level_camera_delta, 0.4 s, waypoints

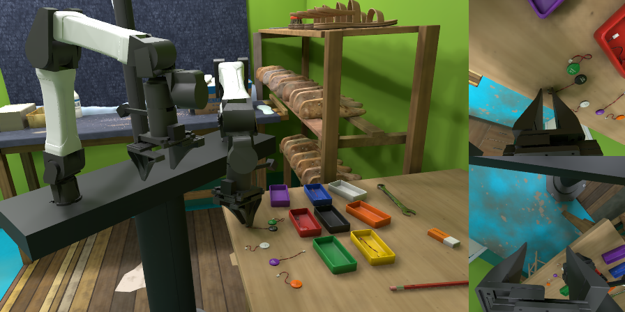R -183 286 732, 1 100 0, 68 0 74, 75. L 8 436 756, -10 98 -17, 82 -2 -58, 18. Camera 449, -2 34 94, 100 5 0

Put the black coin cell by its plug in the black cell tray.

R500500500 L496500503502500502482
